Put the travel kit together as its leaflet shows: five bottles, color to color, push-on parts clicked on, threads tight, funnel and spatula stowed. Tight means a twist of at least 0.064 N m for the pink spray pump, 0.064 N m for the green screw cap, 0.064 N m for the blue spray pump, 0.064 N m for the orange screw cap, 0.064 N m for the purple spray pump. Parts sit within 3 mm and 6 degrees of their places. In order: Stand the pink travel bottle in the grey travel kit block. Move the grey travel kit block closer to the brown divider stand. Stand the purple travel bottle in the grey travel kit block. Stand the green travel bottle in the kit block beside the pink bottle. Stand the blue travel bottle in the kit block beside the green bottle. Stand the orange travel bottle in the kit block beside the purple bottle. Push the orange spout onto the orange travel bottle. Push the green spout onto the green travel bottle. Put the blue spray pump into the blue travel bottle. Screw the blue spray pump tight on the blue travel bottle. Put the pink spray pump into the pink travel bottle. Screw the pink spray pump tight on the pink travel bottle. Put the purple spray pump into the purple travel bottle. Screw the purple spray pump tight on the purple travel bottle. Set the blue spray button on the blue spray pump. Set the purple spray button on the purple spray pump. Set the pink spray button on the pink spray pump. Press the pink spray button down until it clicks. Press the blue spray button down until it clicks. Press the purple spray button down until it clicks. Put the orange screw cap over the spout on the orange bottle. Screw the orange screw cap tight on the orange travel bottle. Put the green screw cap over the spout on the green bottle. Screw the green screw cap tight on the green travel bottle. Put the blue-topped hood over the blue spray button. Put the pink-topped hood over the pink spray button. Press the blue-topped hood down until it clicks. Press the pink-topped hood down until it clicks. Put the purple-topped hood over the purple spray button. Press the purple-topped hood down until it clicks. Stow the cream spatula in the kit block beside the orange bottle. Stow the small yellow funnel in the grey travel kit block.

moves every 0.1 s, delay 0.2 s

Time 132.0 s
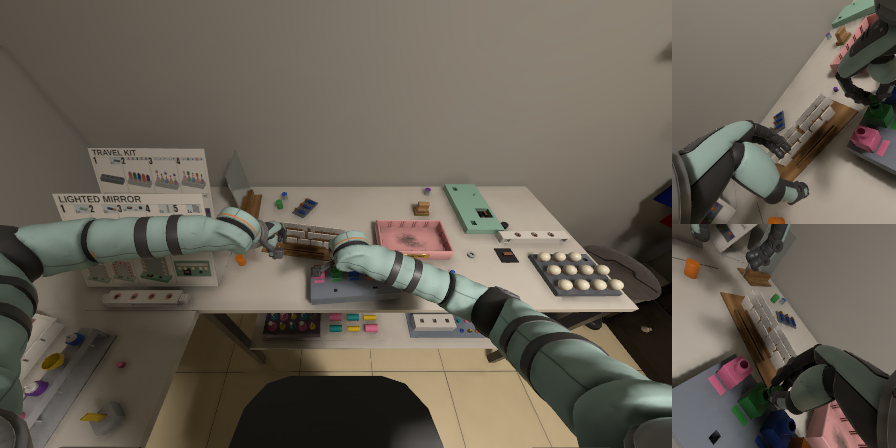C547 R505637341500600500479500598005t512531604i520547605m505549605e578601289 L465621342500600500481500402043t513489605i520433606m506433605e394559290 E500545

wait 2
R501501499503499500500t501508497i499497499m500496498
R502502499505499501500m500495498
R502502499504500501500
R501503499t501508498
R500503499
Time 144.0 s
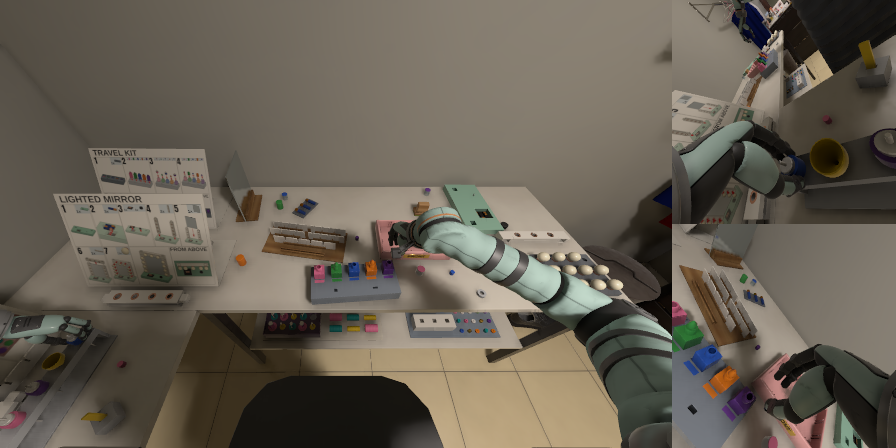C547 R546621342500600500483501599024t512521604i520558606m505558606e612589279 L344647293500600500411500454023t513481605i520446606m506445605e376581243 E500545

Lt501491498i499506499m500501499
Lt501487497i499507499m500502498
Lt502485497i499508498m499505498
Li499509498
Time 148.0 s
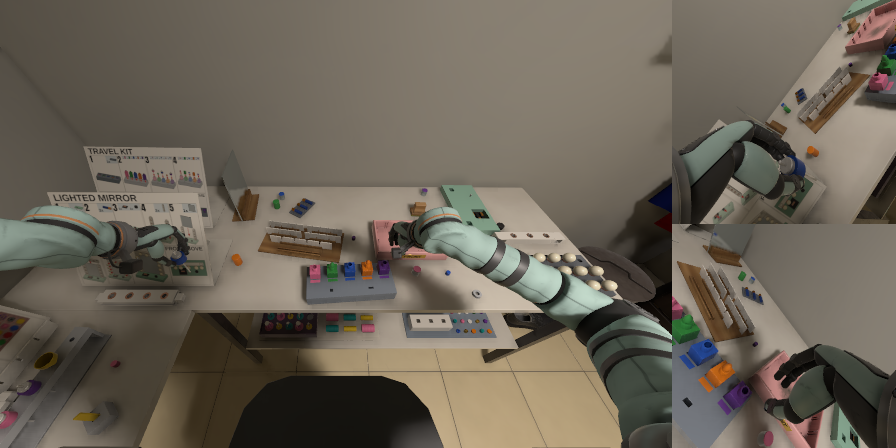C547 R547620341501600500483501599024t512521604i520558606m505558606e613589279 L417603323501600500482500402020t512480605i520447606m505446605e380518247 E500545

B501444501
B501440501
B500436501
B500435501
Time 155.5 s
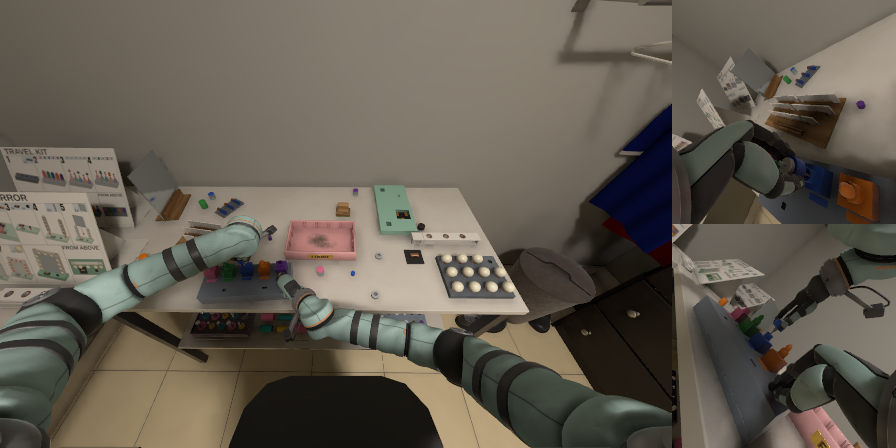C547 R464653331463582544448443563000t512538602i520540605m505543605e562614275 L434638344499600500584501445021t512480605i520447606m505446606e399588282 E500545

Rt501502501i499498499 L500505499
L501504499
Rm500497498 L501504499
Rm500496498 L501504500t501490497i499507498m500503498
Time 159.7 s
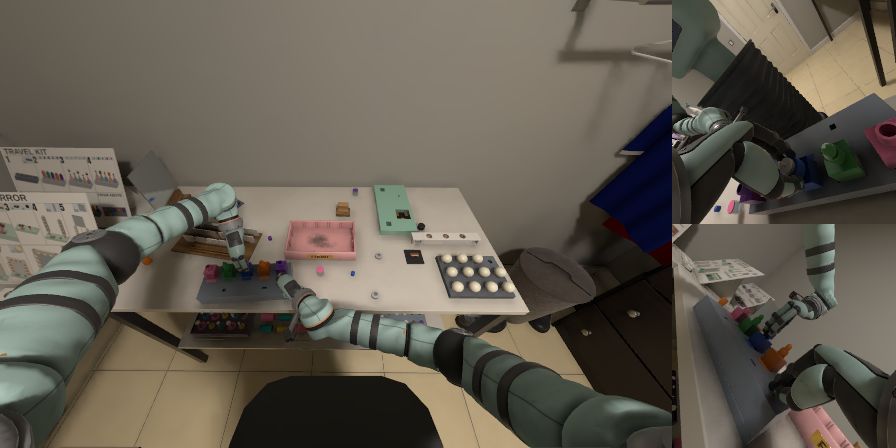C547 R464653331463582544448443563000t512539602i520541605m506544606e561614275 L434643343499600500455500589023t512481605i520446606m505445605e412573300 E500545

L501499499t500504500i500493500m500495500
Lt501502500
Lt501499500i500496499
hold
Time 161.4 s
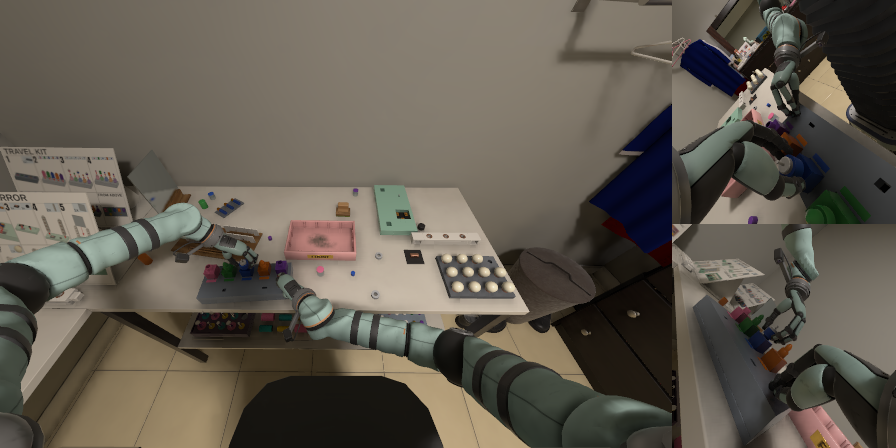C547 R464653331463582544448443563000t512539602i520541605m506544606e562614275 L435643343499600500401499488030t512482605i520440605m505439605e389569282 E500545

L501498499501469499500e496473503
L501498499500473499500
L502498498500472499500e496504493
L502498499500467500500
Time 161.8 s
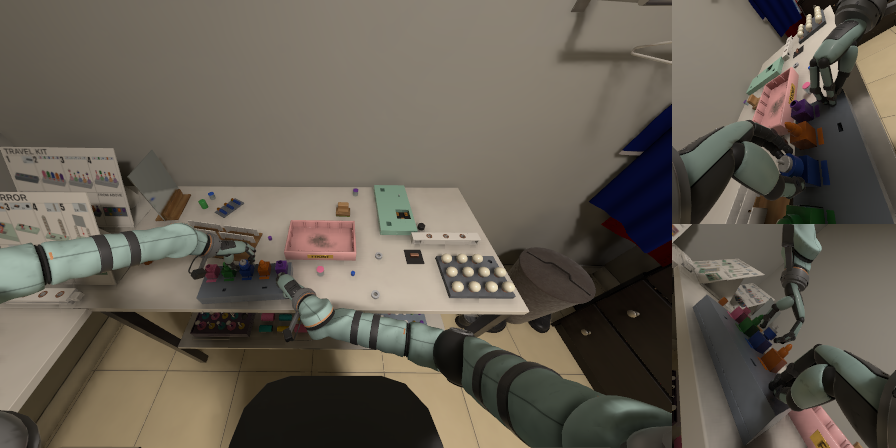C547 R464653331463582544448443563000t512540602i520541605m506544606e562614275 L435643343499600499425499434030t512482605i520440605m505439605e384559279 E500545

L499498500501463501500
L499498501501459501500
L500498502501454500500
L501498501501452501500
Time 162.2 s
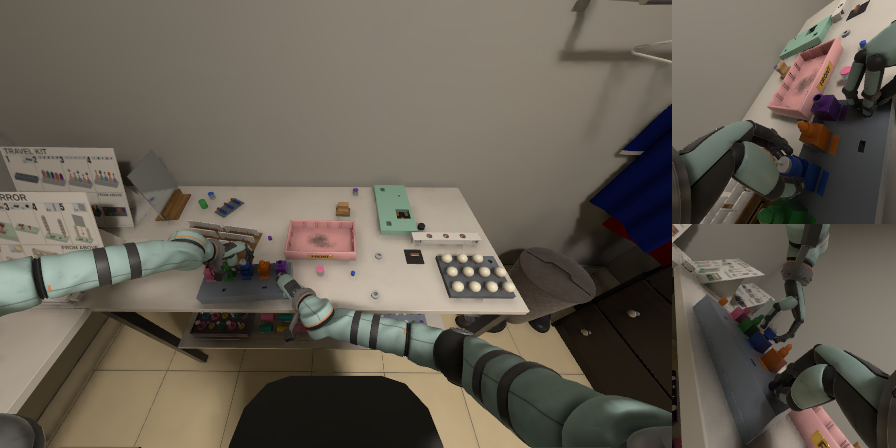C547 R464653331463582544448443563000t512540602i520541605m506544606e562614275 L435643343500600498465498407030t513482605i520440605m505439605e382565274 E500545

L500498500501453501500
L500499499501461501500
L501499499500472501500
L501500499499485501500
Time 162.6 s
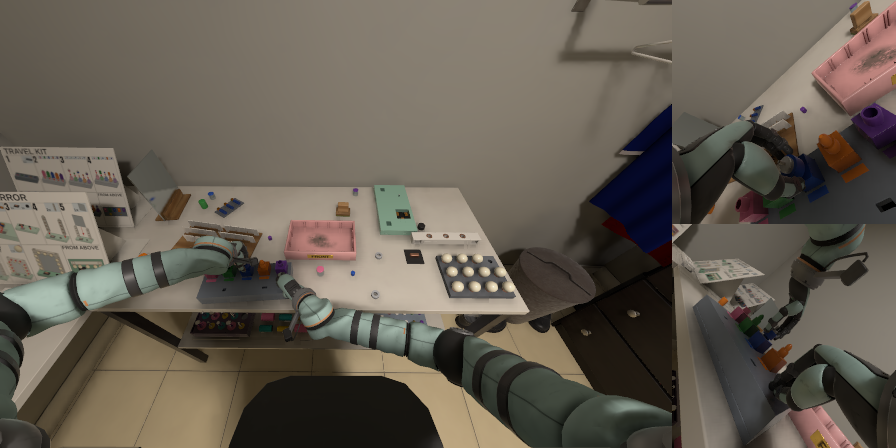C547 R464653331463582544448443563000t512540602i520541605m506544606e562614275 L435643343501600500534499406030t513482605i520440605m505439605e387577275 E500545

L501499499500495501500
hold
Lt500497500i500501500m500502500
Lt500494500i500504500m500505500
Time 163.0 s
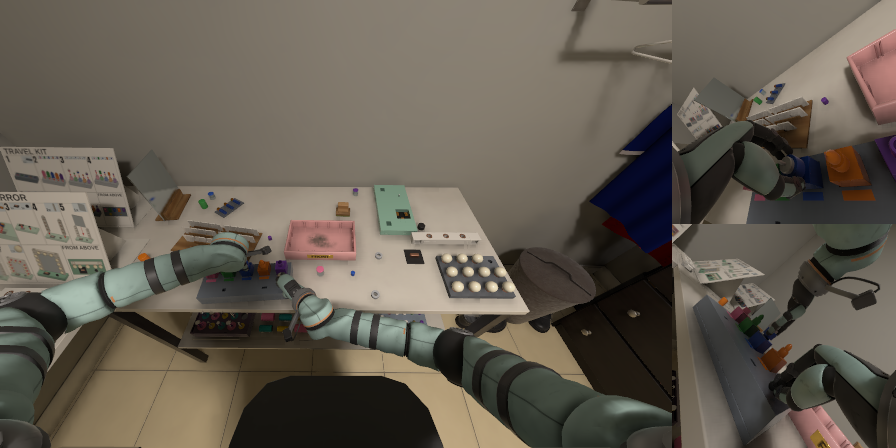C547 R464653331463582544448443563000t512539602i520541605m506544606e562614275 L435643343500600500558500418030t513482605i520440605m505439605e391582278 E500545

hold
Lt500495500i500504500m500505500
Lt500500499i499504500m500503500
Lt500496499i499501500m500501499
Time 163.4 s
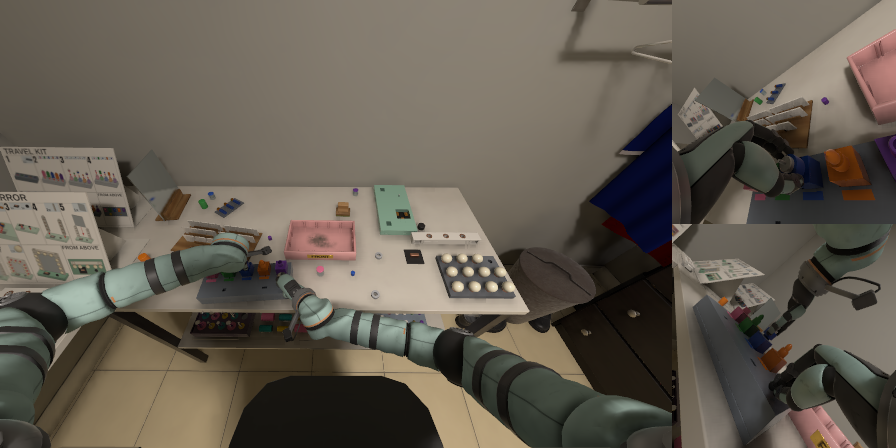C547 R464653331463582544448443563000t512540602i520541605m506544606e562614275 L435643343500600500557500418022t513478605i521443605m505443605e391582278 E500545

Lt501491497i499502499m500503498
Lt501487497i499503499m500504498
hold
L500499500500508500500t501490498i499505499
L500499500500518500500
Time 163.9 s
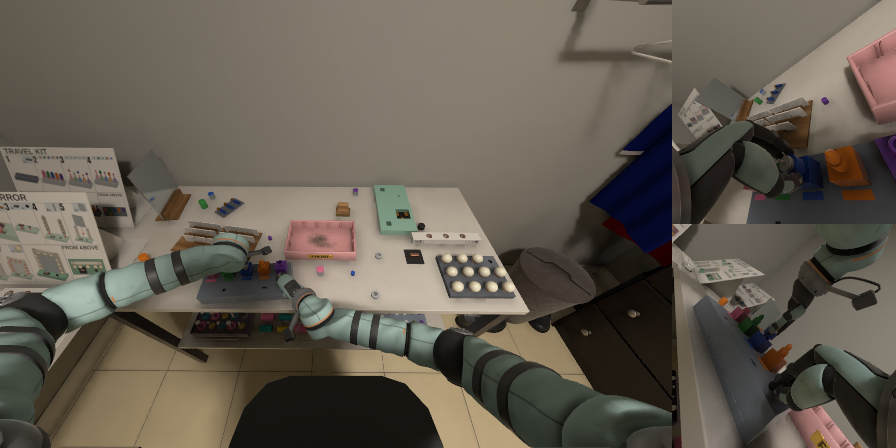C547 R464653331463582544448443563000t512540602i520541605m506544606e562614275 L435643343500600500557500418020t513477604i520443605m505444605e391582278 E500545

L500499499500529500500t500491498
L501499499499538500500
L501499499499542500500e484474492
L501499499500543499500
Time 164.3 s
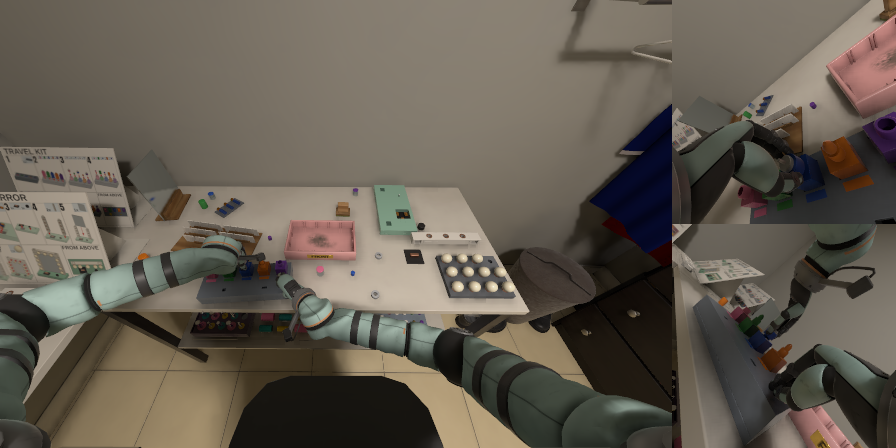C547 R464653331463582544448443563000t512540602i520541605m506544606e561614275 L435643343500600500534500406020t513476604i520443605m505444605e387578275 E500545

L501499499500543499500
L501500499499542499500
L501499499500537499500e503467517
L500499500500530499500
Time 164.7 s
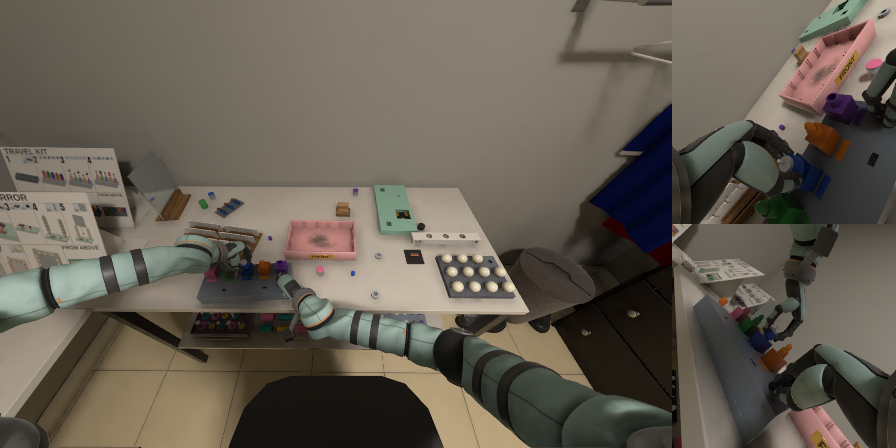C547 R464653331463582544448443563000t512540602i520541605m506544606e562614275 L435643343499600499470499405020t513476604i520443605m505444605e382567273 E500545

L499499501500526500500e506491511
L500499500500531501500
L501499499500538500500
L502499499500542499500
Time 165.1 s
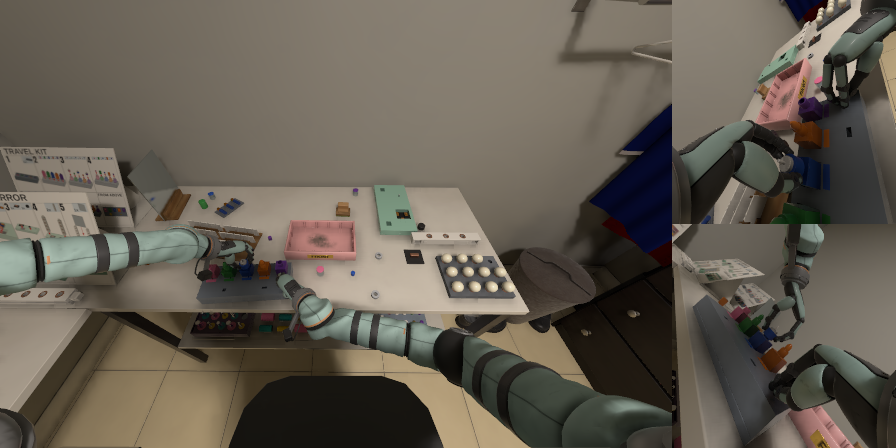C547 R464653331463582544448443563000t512539602i520541605m506544606e561614275 L434643344499600499425499434020t513476604i520443605m505444605e384560279 E500545

L502499499500543499500
L502499499500543499500
L502499499500543500500
L501499499500543501500
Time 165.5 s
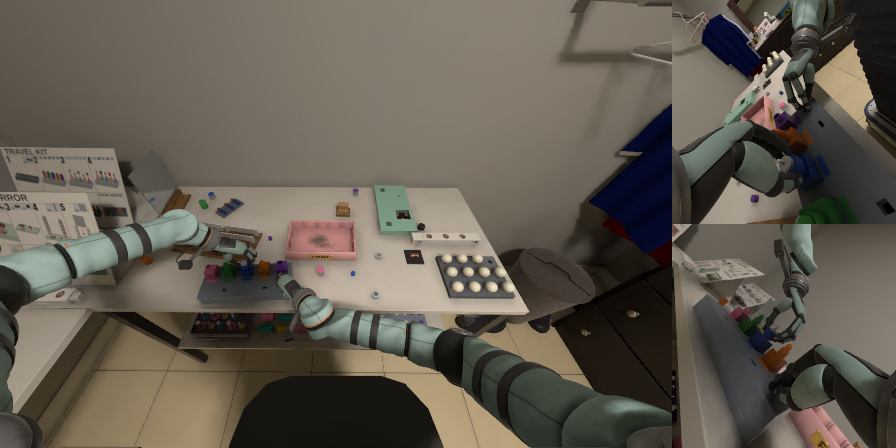C547 R464653331464582544448443563000t512540602i520541605m506544606e562614275 L435643344500600500401500484020t513476604i520443605m505444605e388568282 E500545

L501499498500543501500
L501499498500543501500
L501499499500543501500
L501499499500537502500t499490497i500504499
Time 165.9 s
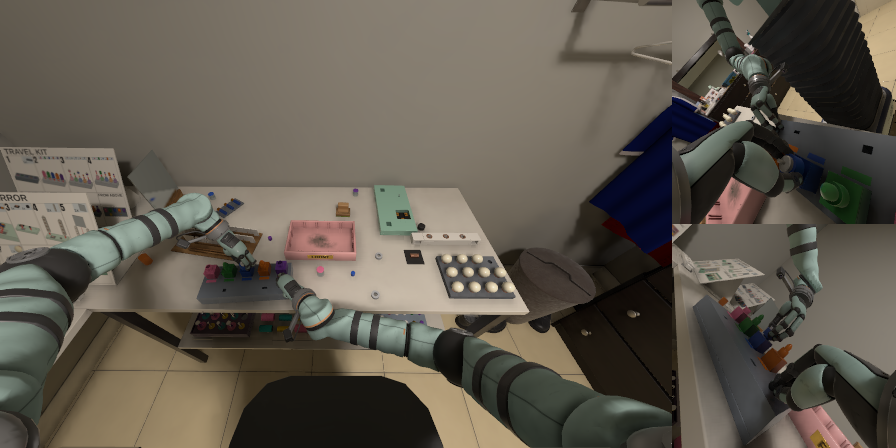C547 R464653331463582544448443563000t512540602i520541605m506544606e562614275 L435643343501600500416501555020t513477604i520443605m505444605e403573295 E500545

L501499499500527502500t499491498m500504499e521498514
L500499499500516501500t500496499i500502499m500502499
Ri499497499 Lt501500500i499500500m500500499
L500499499500502501500t501501500i499499500m500499500
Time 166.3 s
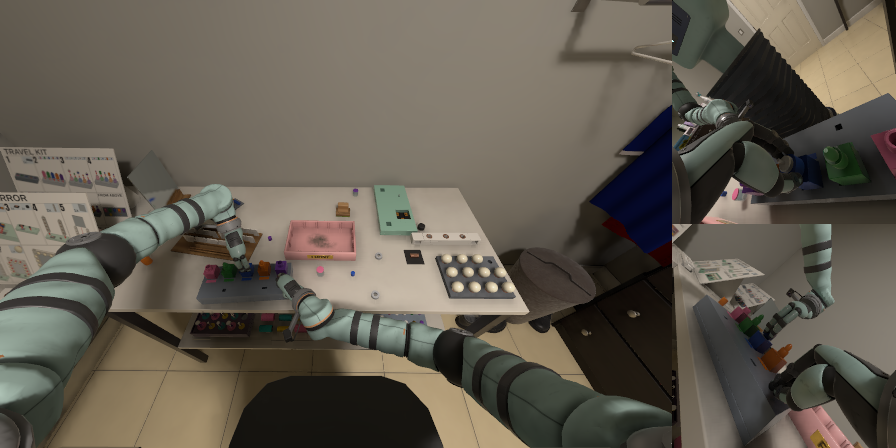C547 R464653331463582544448443563000t512540602i520541605m506544606e561614275 L435643343501600500450501586020t512476604i520443605m505444605e411573300 E500545

Lt500502500i500498500m500498500
Lt500502500i500497500m500497500
Lt500503500i500497500m500497500
Lt500502500i500499500
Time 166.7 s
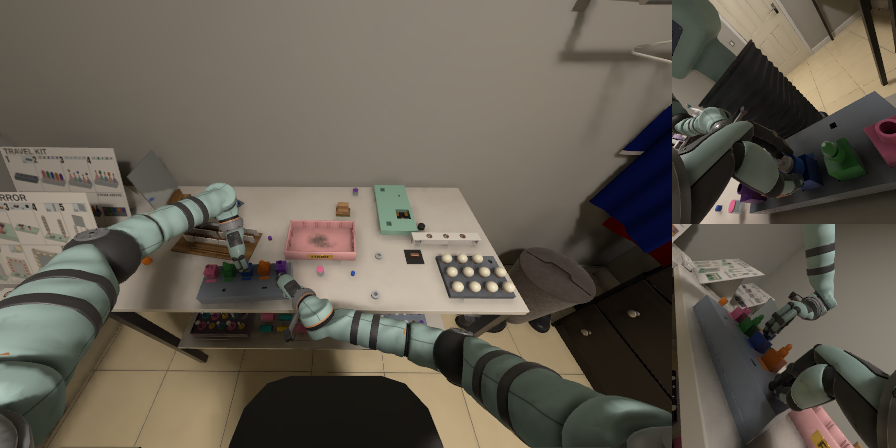C547 R464653331463582544448443563000t512540602i520541605m506544606e562614275 L435643343501600500455500589023t513479605i519442605m505443605e413573300 E500545

hold
L501498499t500501500
hold
Lt500501500
Li500499500
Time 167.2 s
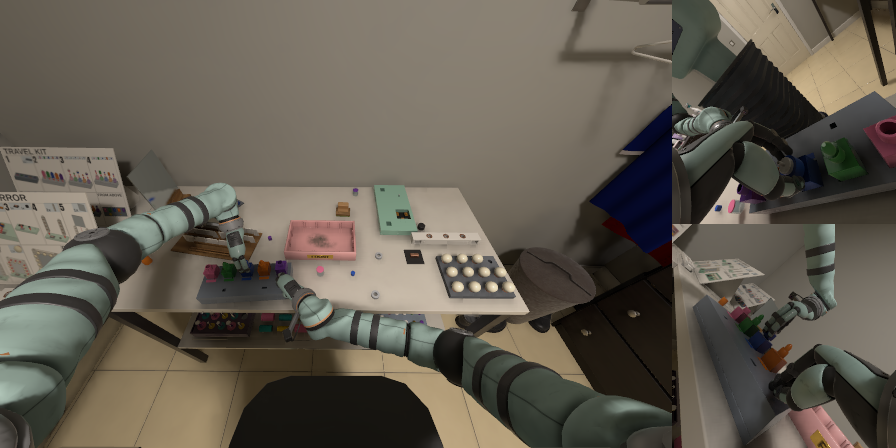C547 R464653331463582544448443563000t512540602i520541605m506544606e562614275 L435643343500600500455500589029t512481604i520440605m505440605e412573300 E500545

L501499499500499500500
L501499499500492501500
L500498499500482501500
L500498499500470500500
L501499499500460500500
L501499499500454500500e467496478
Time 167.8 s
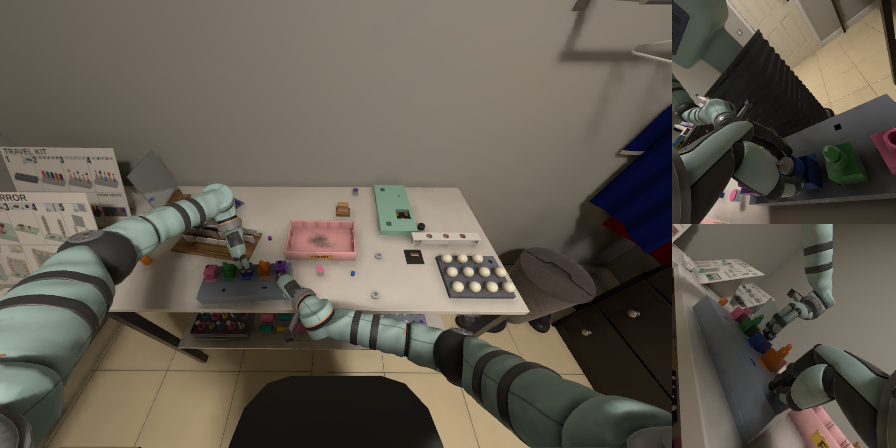C547 R464653331463582544448443563000t512540602i520541605m506544606e561614275 L435643343499600500443500582029t512482604i520439605m505440605e410573299 E500545

L500498499501453500500
L500498499501453500500
L500498499501452499500
L501499499501452499500e475486476
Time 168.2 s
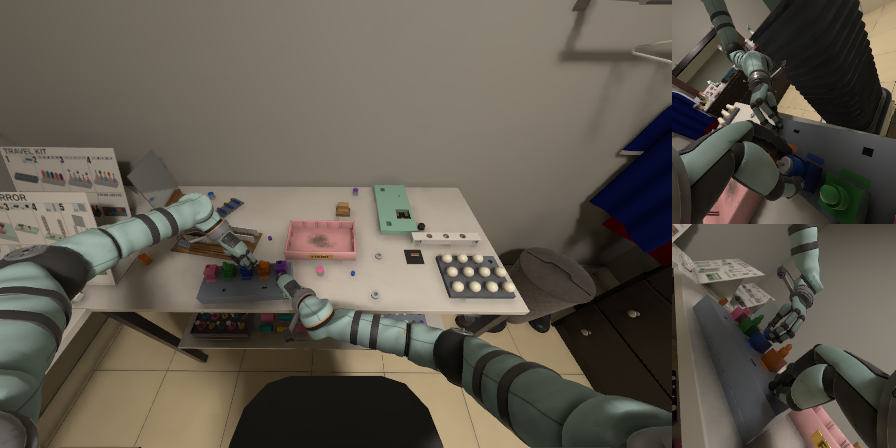C547 R464653331463582544448443563000t512540602i520541605m506544606e562614275 L435643343499600499405499530030t512482604i520439605m505440605e396571289 E500545

L501499500501453500500
L500498500501459500500
L501498499501467499500
L501498499500472499500
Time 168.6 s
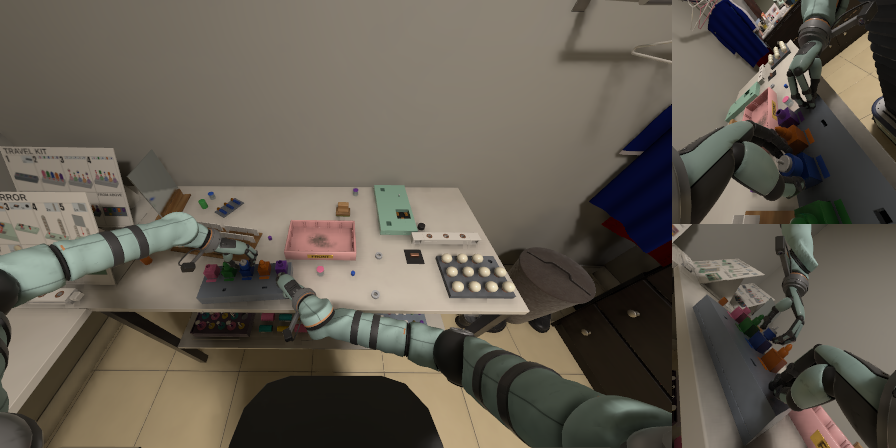C547 R464653331463582544448443563000t512540602i520541605m506544606e562614275 L435644343498600499409498458030t512482604i520439605m505440605e385564279 E500545

L502498498500473499500e497497496
L503499498500469500500e493523483
L501499500500464501500
L499498501501460501500
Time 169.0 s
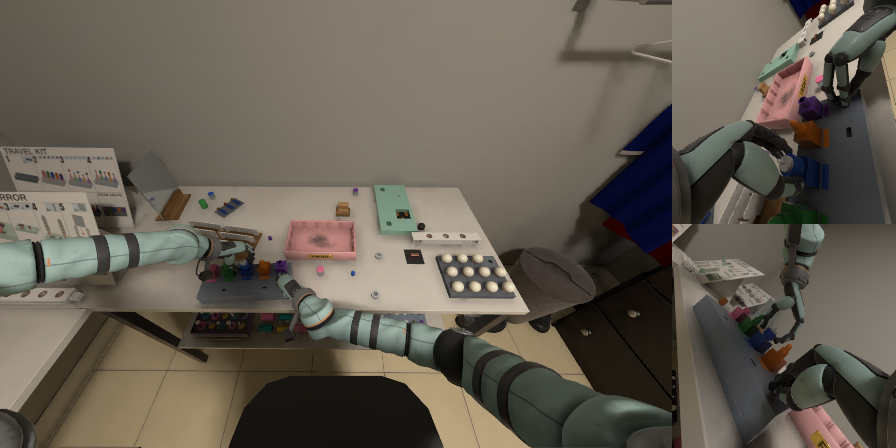C547 R464653331463582544448443563000t512540602i520541605m506544606e562614275 L435644343500600499438499422030t512482604i520439605m505440605e383558278 E500545

L499497501502455501500
L500498501501452501500
L500499500501452501500
L500499500501459501500
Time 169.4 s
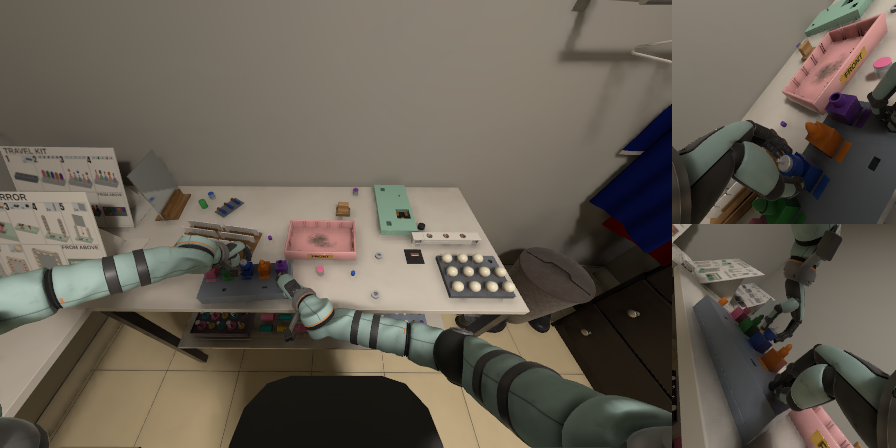C547 R464653331463582544448443563000t512540602i520541605m506544606e562614275 L435643343500600499503499400030t512482604i520439605m505440605e385574274 E500545

L500498499500469501500
L501499499500481501500
L501499499500492501500
hold
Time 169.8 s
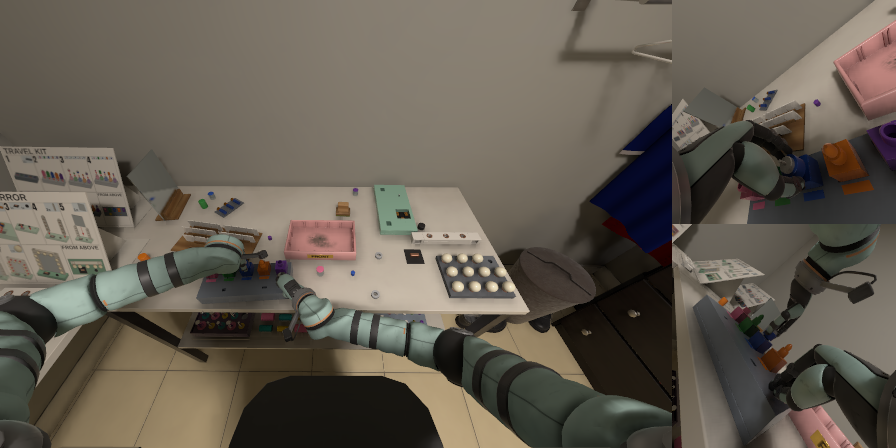C547 R464653331463582544448443563000t512540602i520541605m506544606e562614275 L435643343501600500552499415030t512482604i520439605m505440605e390582277 E500545

Lt500499500
Lt500495500i500504500m500504500
hold
Lt500495500i500504500m500504500
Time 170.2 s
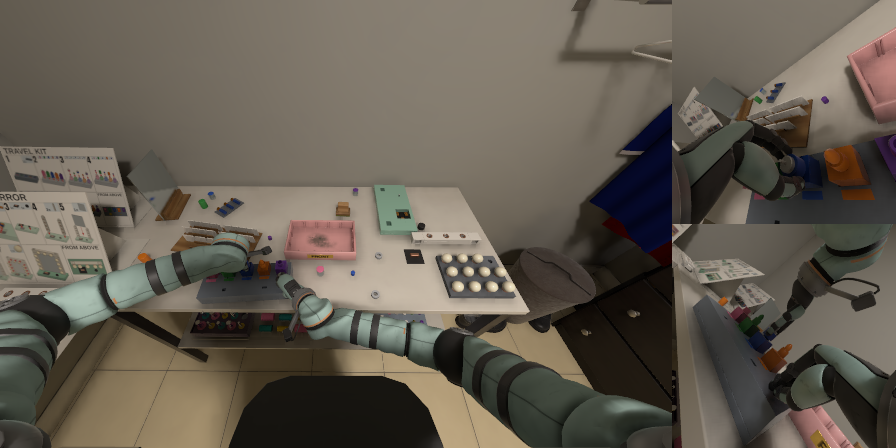C547 R464653331463582544448443563000t512540602i520541605m506544606e562614275 L435643343500600500558500418029t512481604i520439605m505440605e392583277 E500545

Lt500498500i500504500m500504500
Lt500501500i500499500m500504500
Lt500497499i500501500m501500500
Lt501492498i500502499m500500499
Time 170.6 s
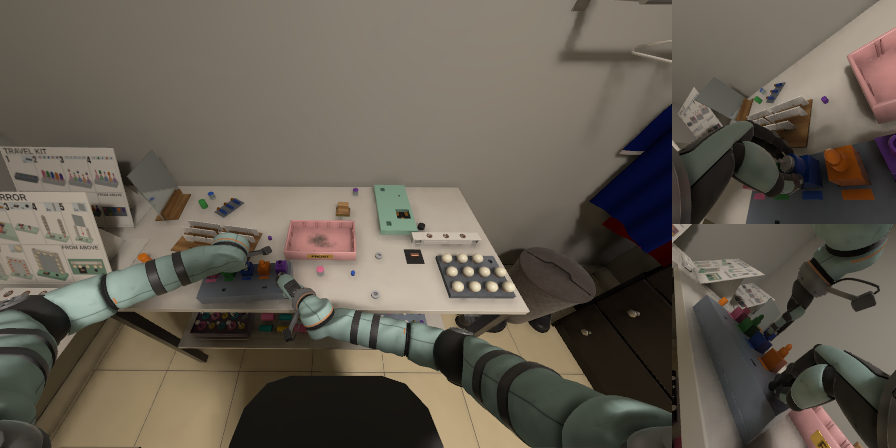C547 R464653331463582544448443563000t512540602i520541605m506544606e562614275 L435643343500600500558500418022t512478605i520443605m505444605e392583277 E500545

Lt501488497i500504499m500502499
L501499499500505500500t501492498
L501499499500514500500
L500499500500526500500
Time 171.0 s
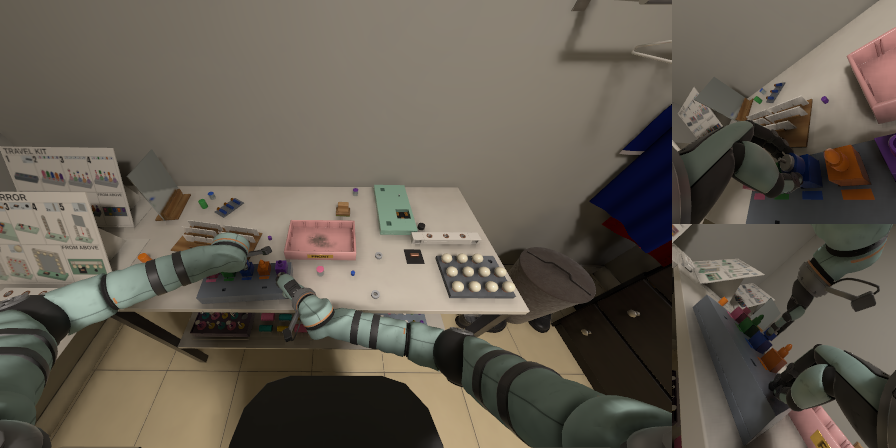C547 R464653331463582544448443563000t512540602i520541605m506544606e562614275 L435643343500600499555500417021t513476604i520442605m506444605e391583277 E500545

L500499500500536500500i499505499
L501499499500541500500t500492498m500504499e483474491
L501499499500542500500t501491498
L501499499499543499500t501490498i499505499
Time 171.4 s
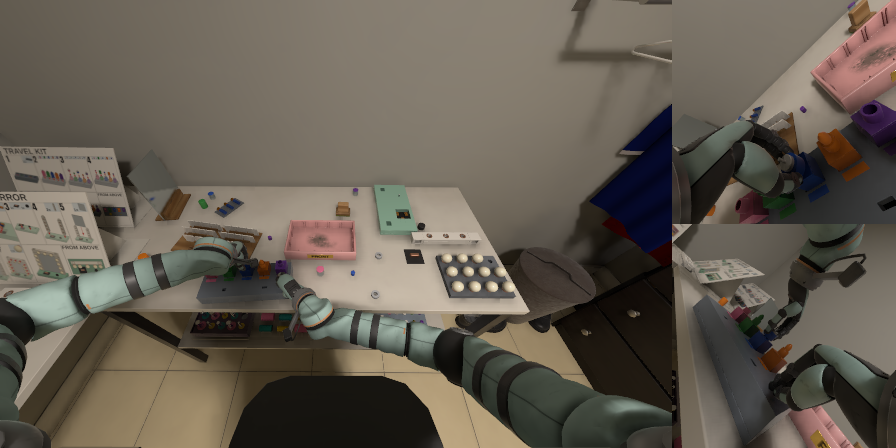C547 R464653331463582544448443563000t512540602i520541605m506544606e562614275 L435643343499600499516499401021t513477604i520443605m505444605e386578274 E500545

L502500499499544499500
L502500499499539499500
L501499499499532499500i500506499e505470518
L499499500500529500500
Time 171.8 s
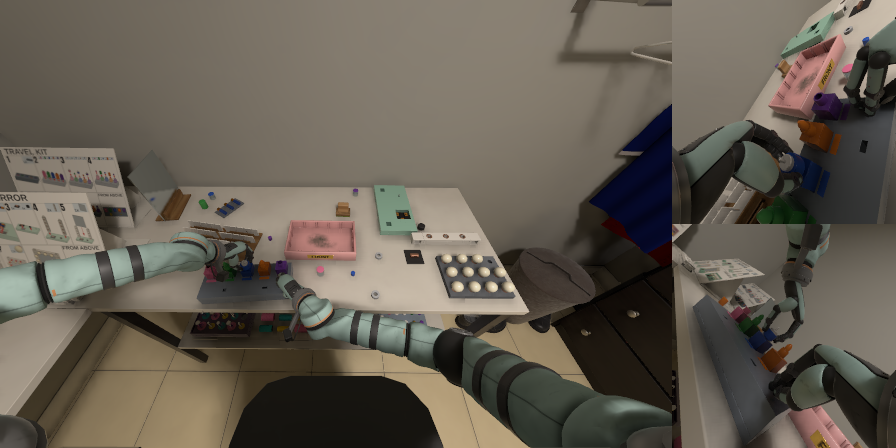C547 R464653331463582544448443563000t512540602i520541605m506544606e562614275 L435644343499600499453499412020t513476604i519443605m506444605e382566274 E500545

L499500500500532500500e503512501
L501500499499538500500
L502499498500542499500
L502499498500543499500
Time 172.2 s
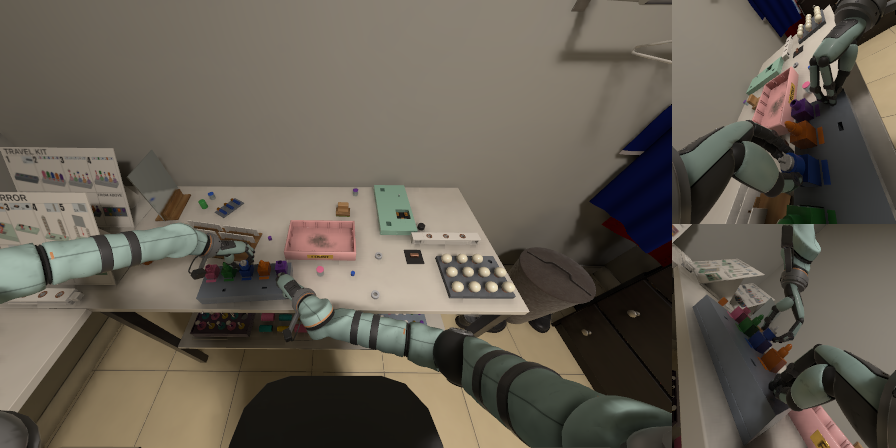C547 R464653331463582544448443563000t512540602i520541605m506544606e561614275 L434644343499600499417498444020t513476604i520443605m506444605e383561278 E500545

L502500498499544500500
L502499499499544500500
L501499499500543500500
L501500498500542501500e531504527
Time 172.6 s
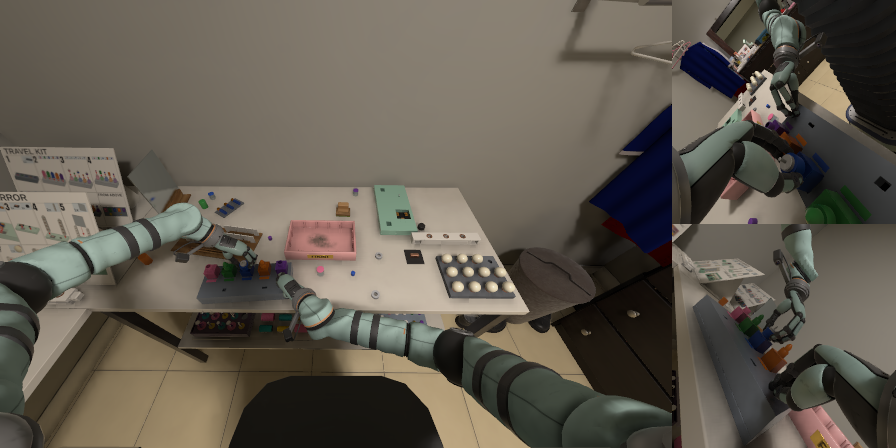C547 R464653331463582544448443563000t512540602i520541605m506544606e562614275 L435644343500600499401500515020t513476604i520443605m506444605e393572286 E500545

L501500498500543501500
L500499499500543501500
L500499499499537501500
L500499499499529502500i499505499
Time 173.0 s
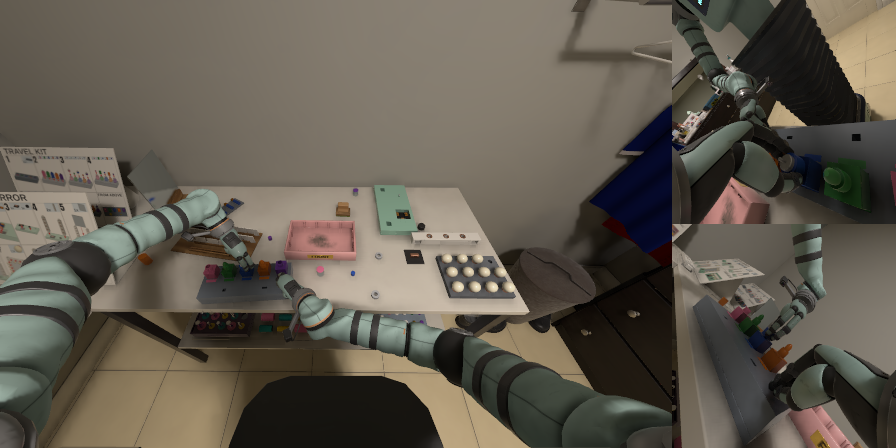C547 R464653331463582544448443563000t512540602i520541605m506544606e562614275 L435644343501600500425501566020t513476604i520443605m506444605e403573294 E500545

L500499499500518502500t500496499i500502499m500502499
Lt500501500i501500500m500499500
Li500499500
Lt500501500i500498500m500498500
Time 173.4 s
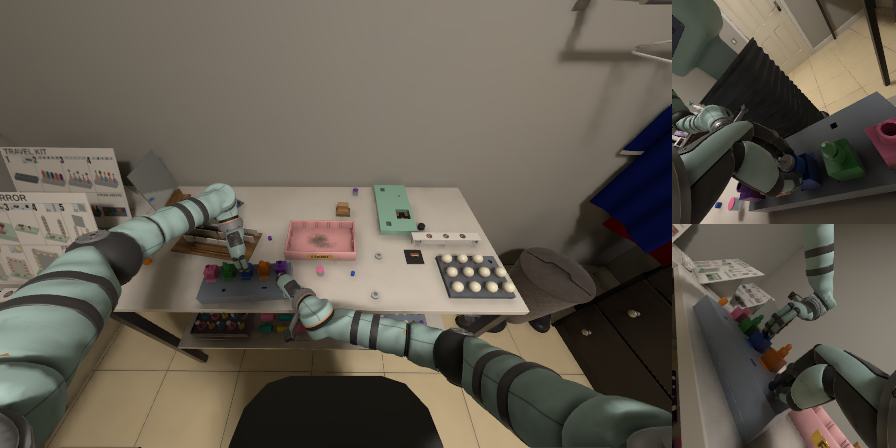C547 R464653331463582544448443563000t512540602i520541605m506544606e561614275 L435644343500600499454501589021t513477604i520443605m506444605e413574300 E500545

Lt500502500i499497500m500498500
Lt500503500i500497500m500497500
Li500498500
Lt500502500
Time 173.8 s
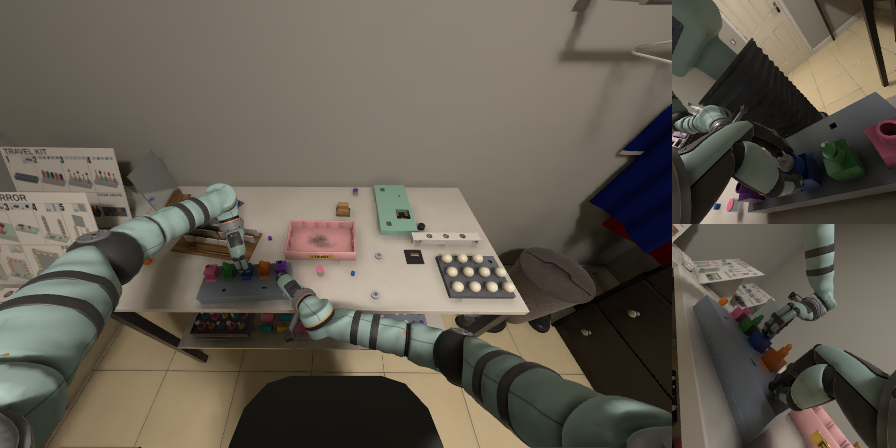C547 R464653331463582544448443563000t512540602i520541605m506544606e562614275 L435644343500600499454500589025t512479604i520440605m506442605e413574300 E500545

hold
hold
hold
L501499499500491500500i500501500
L501499498501479499500m500499500
